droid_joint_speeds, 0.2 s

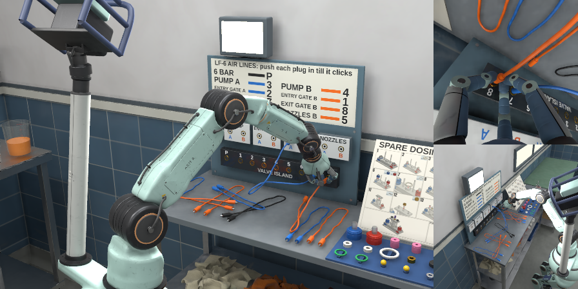R joints 10 34 78 37 27 -142, 706 -61 966, 59 15 -79, -24 97 0, 7, tips 0 -25 145, 4 -1 146, -5 -1 147. Torso joints 230. Base. Camera -728 -995 1677, 67 67 -32, 70 -71 -3

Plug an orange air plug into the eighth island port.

[-0.02, 0.08, -0.15, -0.10, 0.05, 0.12, 0.79, 0.000, 0.000, 0.000, 0.000, 0.000, 0.000, 0.000, 0.000, 0.000, 0.000, 0.000, 0.000, 0.00]
